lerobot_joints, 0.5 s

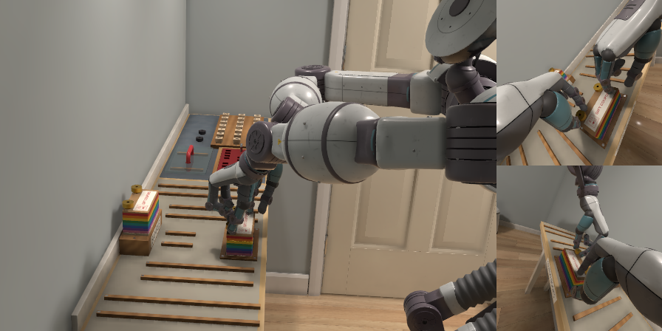R joints 118 38 -87 123 53 -47 43, 643 118 68, 13 25 -96, 55 78 28, 16, tips 22 32 153, 23 84 155, 9 54 93. L joints -18 117 47 119 87 -37 23, 694 232 79, 0 -3 -100, -82 57 -2, 0, tips 7 -44 153, 37 -71 155, 8 -56 97. Torso joints 284. Base. Camera 616 1489 681, 3 -94 -35, -100 -5 4
{"right_j1.pos": 118.2, "right_j2.pos": 37.8, "right_j3.pos": -87.0, "right_j4.pos": 123.1, "right_j5.pos": 52.7, "right_j6.pos": -46.6, "right_j7.pos": 43.0, "right_grip.pos": 14, "right_thumb_x.pos": 22.0, "right_thumb_y.pos": 32.2, "right_thumb_z.pos": 152.9, "right_index_x.pos": 22.7, "right_index_y.pos": 83.8, "right_index_z.pos": 154.8, "right_middle_x.pos": 8.8, "right_middle_y.pos": 54.4, "right_middle_z.pos": 92.8, "left_j1.pos": -17.9, "left_j2.pos": 117.4, "left_j3.pos": 47.2, "left_j4.pos": 119.5, "left_j5.pos": 86.6, "left_j6.pos": -37.4, "left_j7.pos": 23.0, "left_grip.pos": 0, "left_thumb_x.pos": 6.7, "left_thumb_y.pos": -44.2, "left_thumb_z.pos": 152.7, "left_index_x.pos": 37.3, "left_index_y.pos": -70.9, "left_index_z.pos": 154.9, "left_middle_x.pos": 7.9, "left_middle_y.pos": -55.5, "left_middle_z.pos": 97.3, "t1.pos": 283.6, "forward.pos": 0.0, "left.pos": 0.0, "turn_left.pos": 0.0}

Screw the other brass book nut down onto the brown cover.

{"right_j1.pos": 118.3, "right_j2.pos": 37.5, "right_j3.pos": -87.4, "right_j4.pos": 122.7, "right_j5.pos": 53.1, "right_j6.pos": -47.0, "right_j7.pos": 42.7, "right_grip.pos": 13, "right_thumb_x.pos": 21.8, "right_thumb_y.pos": 32.1, "right_thumb_z.pos": 152.9, "right_index_x.pos": 23.6, "right_index_y.pos": 80.7, "right_index_z.pos": 154.0, "right_middle_x.pos": 8.7, "right_middle_y.pos": 54.3, "right_middle_z.pos": 92.8, "left_j1.pos": -18.0, "left_j2.pos": 117.5, "left_j3.pos": 47.2, "left_j4.pos": 119.3, "left_j5.pos": 86.7, "left_j6.pos": -37.3, "left_j7.pos": 22.8, "left_grip.pos": 12, "left_thumb_x.pos": 18.5, "left_thumb_y.pos": -32.1, "left_thumb_z.pos": 152.7, "left_index_x.pos": 26.5, "left_index_y.pos": -82.0, "left_index_z.pos": 154.0, "left_middle_x.pos": 7.9, "left_middle_y.pos": -55.5, "left_middle_z.pos": 96.5, "t1.pos": 283.4, "forward.pos": 0.0, "left.pos": 0.0, "turn_left.pos": 0.0}
